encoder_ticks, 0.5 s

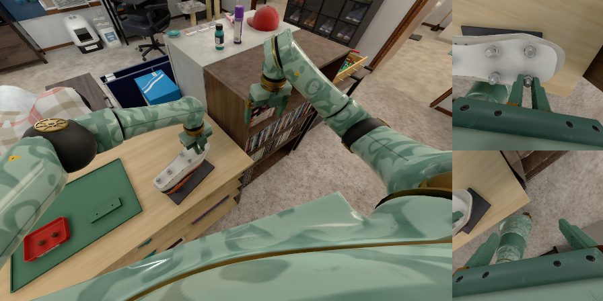R joints 46 38 -34 105 164 164 147, 441 -269 313, 0 0 -100, 0 -100 0, 110. L joints 78 -3 -107 57 110 -81 111, 475 -33 170, 0 0 -100, 40 -92 0, 15. Torso joints 505. Base. Camera 92 -22 710, 53 -17 -83, -31 -95 0
2571,2480,1666,3239,3918,3914,3716,110,2933,2009,826,2702,3301,1123,3306,15,505,0,0,2048

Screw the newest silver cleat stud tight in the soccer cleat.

2569,2480,1667,3239,3917,3913,3716,110,2897,2016,895,2698,3256,1070,2604,0,505,0,0,2048
